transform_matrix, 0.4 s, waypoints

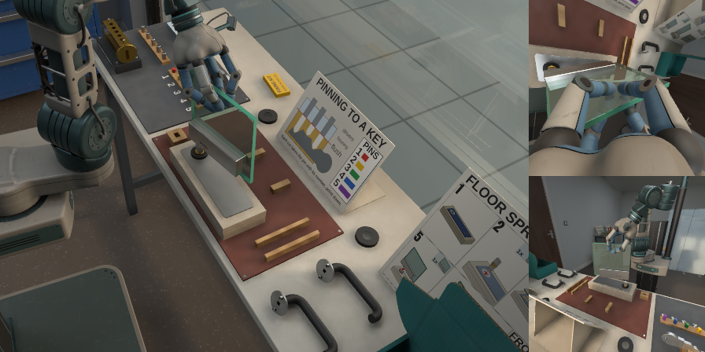R 505 -73 263, 19 -54 -82, -48 -78 40, 12, tips 0 -15 155, 15 0 156, 0 16 156, -16 0 156. Base. Camera 192 -873 984, 32 59 -74, 91 -41 7
matrix: 0.856 -0.482 0.187 0.505 -0.321 -0.780 -0.537 -0.073 0.405 0.400 -0.822 0.263; gripper: 0.012; thumb: 0.000 -0.015 0.155; index: 0.015 0.000 0.156; middle: 0.000 0.016 0.156; ring: -0.016 0.000 0.156
base: 0.000 0.000 0.000

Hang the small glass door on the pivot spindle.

matrix: 0.776 -0.625 0.077 0.490 -0.480 -0.666 -0.571 -0.036 0.408 0.406 -0.817 0.261; gripper: 0.000; thumb: 0.000 0.010 0.139; index: -0.023 0.000 0.125; middle: 0.000 -0.023 0.125; ring: 0.023 0.000 0.124
